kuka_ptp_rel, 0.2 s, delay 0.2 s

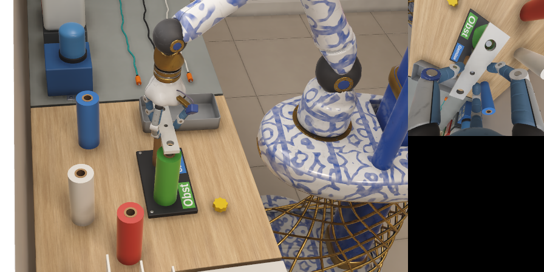R joints 0 21 17 101 -7 58 13, 496 112 212, 1 1 -100, 99 13 1, 47, tips 0 -32 147, 26 16 146, -26 16 146. Torso joints 457. Base. Camera 597 1152 1212, -14 -70 -70, -99 9 11

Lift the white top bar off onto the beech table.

PTP_REL {A1 1.40, A2 -4.42, A3 0.12, A4 5.25, A5 1.37, A6 -1.04, A7 -1.48}
GRIP(31.7)
SET_middle({middle_x -1.0, middle_y -0.8, middle_z -0.7})
